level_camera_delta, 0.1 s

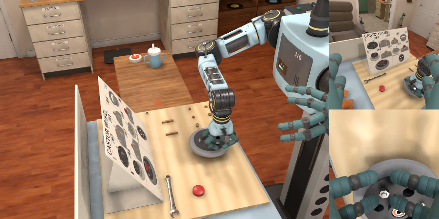R 162 877 884, 0 100 0, -99 0 -13, 13, tips 19 -14 109, 19 14 109, -19 15 109, -19 -15 109. L 267 496 606, -88 27 38, 37 -11 92, 112, tips 19 66 131, 19 -66 131, -19 -66 131, -19 66 131. Base. Camera 942, -3 62 79, 100 4 0

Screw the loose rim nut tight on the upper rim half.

R510500504500434500501t500499500i500500500m500500500r500500500 L500500500500500500500 B500500500
